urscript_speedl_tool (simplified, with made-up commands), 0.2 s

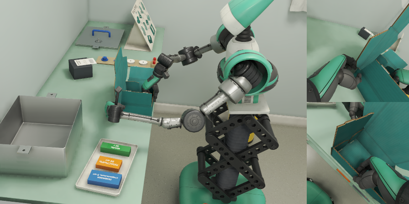R 66 955 1553, 26 97 2, -96 26 -13, 0, tips 18 40 123, 21 53 124, 4 50 122, -12 50 121, -28 52 110. L -84 932 1437, 53 44 72, 84 -18 -51, 23, tips 16 -42 118, 20 -78 126, 4 -81 124, -12 -88 121, -28 -90 109. Base. Camera 1814, 4 53 85, 100 -7 0

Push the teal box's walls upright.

right: speedl(in_tool([0.000, 0.000, 0.000, 0.00, 0.00, 0.00]), a=5)
right: rq_move(255)
right: set_thumb([0.000, 0.000, 0.000])
right: set_index([0.000, 0.000, 0.000])
right: set_middle([0.000, 0.000, 0.000])
right: set_ring([0.000, 0.000, 0.000])
right: set_little([0.000, 0.000, 0.000])
left: speedl(in_tool([-0.009, 0.010, 0.011, 0.10, -0.05, -0.13]), a=5)
left: rq_move(255)
left: set_thumb([-0.008, 0.013, 0.016])
left: set_index([0.002, 0.026, -0.012])
left: set_middle([0.000, 0.043, -0.009])
left: set_ring([0.000, 0.031, 0.000])
left: set_little([0.000, 0.035, 0.004])
set_base([0.000, 0.000, 0.00])
